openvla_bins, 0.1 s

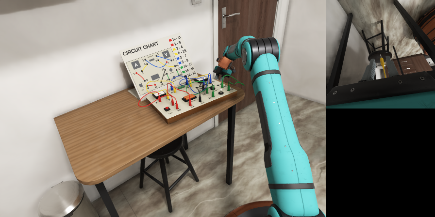R 353 -156 1334, -38 91 16, 56 36 -75, 30. Base. Camera 1298, -15 -84 -52

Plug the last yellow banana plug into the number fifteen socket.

128 128 128 128 128 128 70 128 128 128
